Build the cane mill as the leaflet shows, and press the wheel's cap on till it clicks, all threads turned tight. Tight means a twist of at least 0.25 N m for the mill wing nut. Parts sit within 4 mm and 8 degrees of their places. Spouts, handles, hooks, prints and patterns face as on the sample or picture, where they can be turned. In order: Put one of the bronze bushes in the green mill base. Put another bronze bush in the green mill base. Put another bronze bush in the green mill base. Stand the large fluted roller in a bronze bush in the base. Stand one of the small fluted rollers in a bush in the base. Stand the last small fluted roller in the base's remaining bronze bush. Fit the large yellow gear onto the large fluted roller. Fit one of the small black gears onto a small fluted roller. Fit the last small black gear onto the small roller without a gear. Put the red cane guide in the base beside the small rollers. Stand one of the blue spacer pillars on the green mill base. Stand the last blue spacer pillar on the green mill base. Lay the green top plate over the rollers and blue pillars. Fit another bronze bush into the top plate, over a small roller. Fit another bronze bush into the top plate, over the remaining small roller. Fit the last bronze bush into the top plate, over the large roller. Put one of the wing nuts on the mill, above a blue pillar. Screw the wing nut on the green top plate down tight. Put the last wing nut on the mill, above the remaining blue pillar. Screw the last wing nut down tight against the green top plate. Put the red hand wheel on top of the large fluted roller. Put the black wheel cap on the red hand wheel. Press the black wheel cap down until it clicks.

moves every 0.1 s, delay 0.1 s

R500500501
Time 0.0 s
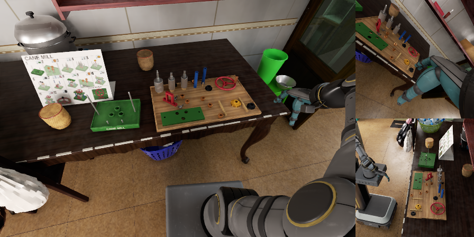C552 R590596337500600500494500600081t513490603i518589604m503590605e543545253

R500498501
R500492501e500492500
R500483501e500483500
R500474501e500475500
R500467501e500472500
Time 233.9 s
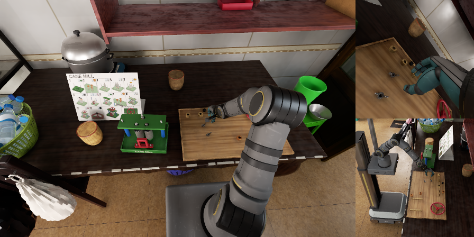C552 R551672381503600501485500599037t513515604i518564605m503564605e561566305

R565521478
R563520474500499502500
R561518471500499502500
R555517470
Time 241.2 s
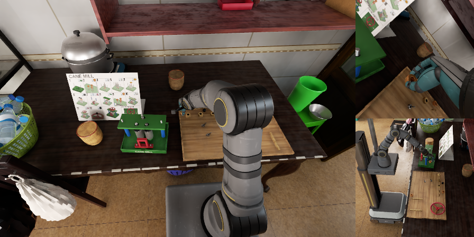C552 R503654381500600500480500598019t514523604i517554606m503556605e528556299

R433483482
R433486480
R433489478t501519494i500486495m501493497
R434493478
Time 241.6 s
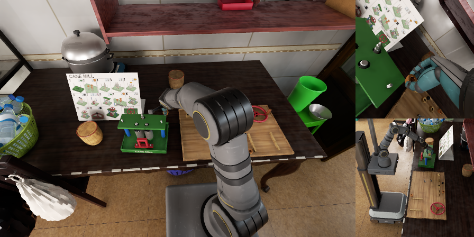C552 R478647375500600500479500598019t514523604i517554606m503556605e515556293

R433497478500499500500
R438503480
R445510483
R459513487
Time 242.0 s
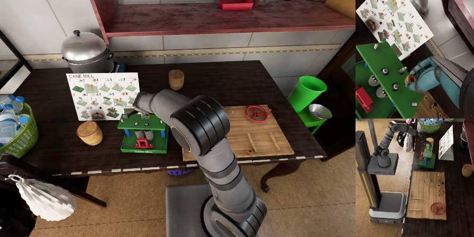C552 R458646369500600500479500598019t513523604i519553605m504556605e508559291

R474513492
R488509496
R496505499
hold
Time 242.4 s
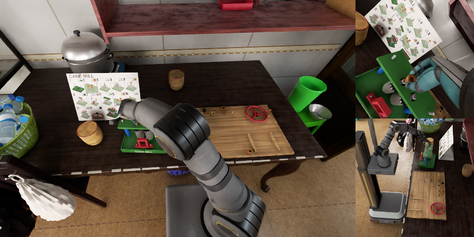C551 R451649365500600500478500598019t513523604i519553605m504555605e506562291

hold
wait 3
R502499500
R503499500
hold
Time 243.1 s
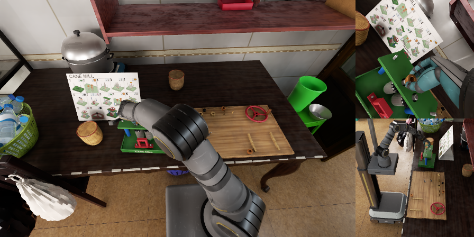C551 R451650365500600500478500597019t513523604i519553605m504556605e505562291

hold
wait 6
R500500501500500501500
R500502501501500502500
R500503501t503520493
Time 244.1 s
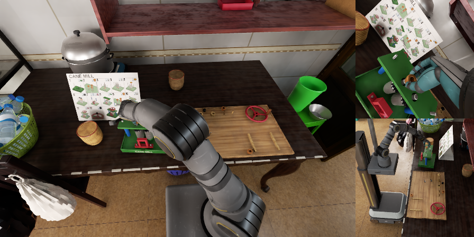C551 R451650366499600500478500598019t513523604i519553605m504556605e505562291

R500505501
R500505501
R500505500
R501504500
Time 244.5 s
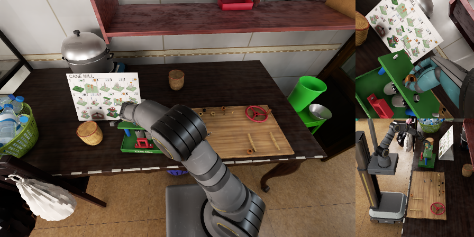C551 R451652366498600501478499598019t514523604i519553605m504555605e505562291

R501503500
R501501501500500501500
R501500501
hold
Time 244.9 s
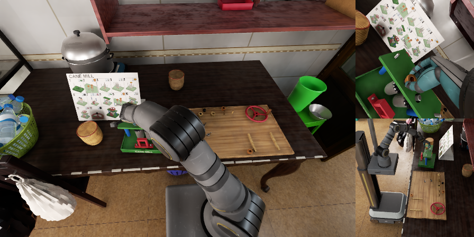C551 R451653366498600501478499597019t514523604i519553605m504555605e504563291

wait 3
R502500500
R502501500
R502502500
R502504500
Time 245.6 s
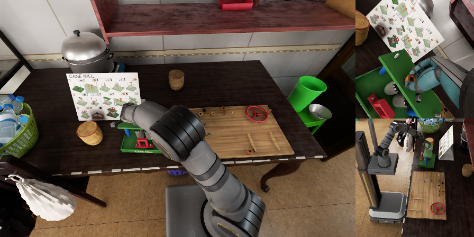C551 R451653366498600501478499597019t514523604i519553605m504555605e504563291

R501504500
R501504500
R501504500
Rt501519494
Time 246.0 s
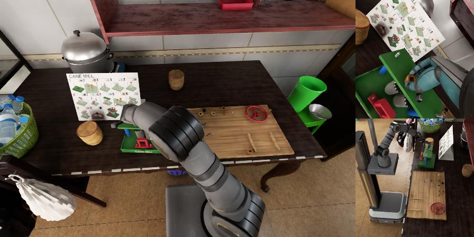C551 R451654366498600501478499597019t514523604i519553605m504555605e503563291

hold
hold
Rt501515496i499490496m500495498
Rt500505499i499496499m500498500
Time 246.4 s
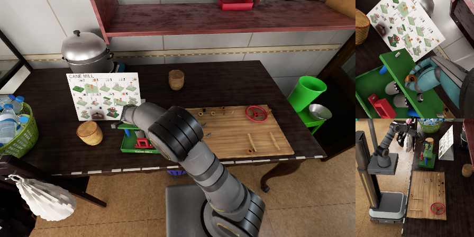C551 R451654366498600501478499597019t514523604i519553605m504555605e503564291

R502500500t500499500i500501500m500501500
R502499500t500499500i500501500m500502500
R502496500t500499500i500502500m500502500
R501493500t500498500i500502500m500502500
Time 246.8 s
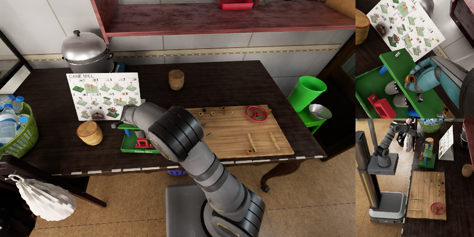C551 R451654366498600501478499597022t514521605i519555606m504557605e503563291

R501490501t500496500i500506500m500505500
R501489501t499496500i500506500
R501492501t499498500i499504500m500502500
R501495500
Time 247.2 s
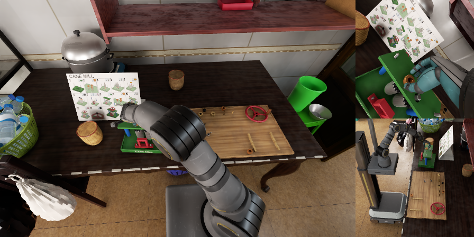C551 R451652366498600501478499597031t514517605i519561606m504561605e505562291

Rt499500500
hold
Rm500501500
hold
R502500498502500501500t500505500i500494500m500496500
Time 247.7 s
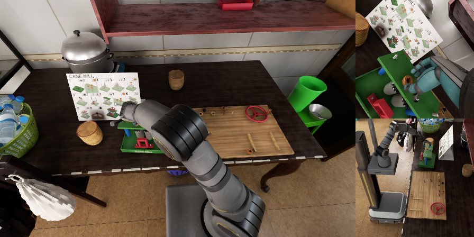C551 R451651366498600501478499597032t513517605i518562606m504561605e505562291

R503501494506500502500
R504501491509500503500t500505500i500494500
R504501489510500503500t500502500i500499500
R504500491508500503500t500509498i500493498m500498499
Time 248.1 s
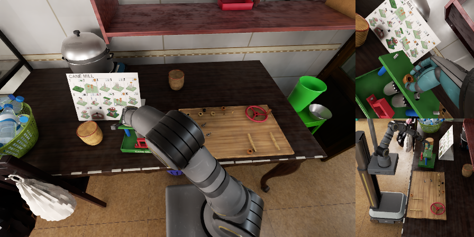C551 R452651364496600507478492597022t513522605i518556606m504557605e503561287

R503501495t500501500i500499500m500499501
R502502498t500506499i500495499m500499500
R501504500t501512496i500492498m500496499
R501506500t500501500i500499500m500499500
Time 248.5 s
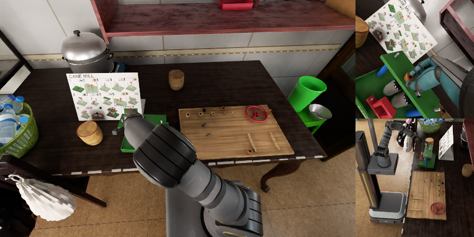C551 R452652362493599513478486597015t513526604i518552605m504556605e499562280

R501507501t499496501i500504501
R501509500m500501501
R501511501i500506501
R501514501i500506501
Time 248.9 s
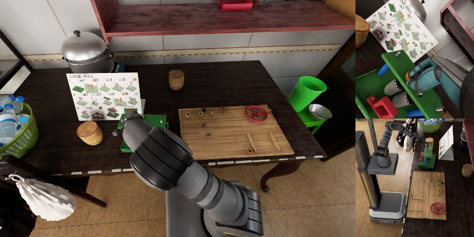C552 R448655362493599513479485597014t512525604i518550604m504553604e492565278

R501516501i500507502m500502502
R501515501i500507502
R501514501i500507502m500503503
R501511501i500508502
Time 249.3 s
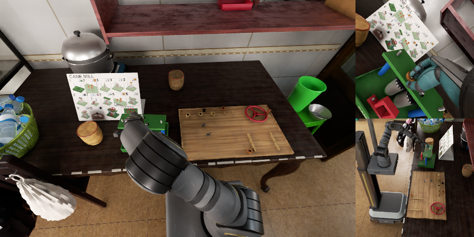C552 R448657362493599514478484596015t512525604i518552604m504553604e491567278

R501506501i500509502
R501501501m499504503
R501497501i501509502m499504503
R501495501m499504503
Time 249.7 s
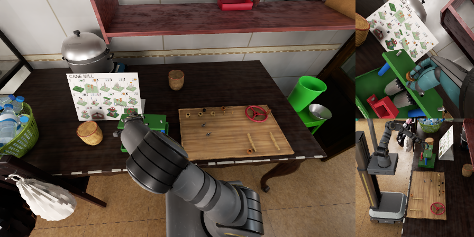C552 R448657362493599514478485596018t512525604i517558606m503553604e492567278

Ri500498500m500505503
Ri500495499m500502501
Ri500494499m501499499
R501499500i500496499m501497498
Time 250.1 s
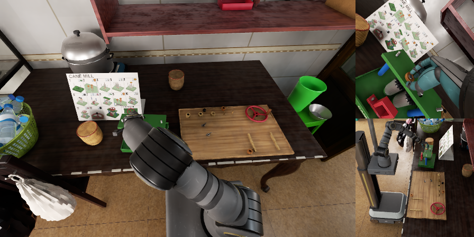C551 R452654362494599513478486597020t512525604i518557606m503558607e497563279

hold
Rt500497500i500502500m500501499
R502496500t500491500i500508500m500508499
R505491501500501501500t500490500i500509500m500509500
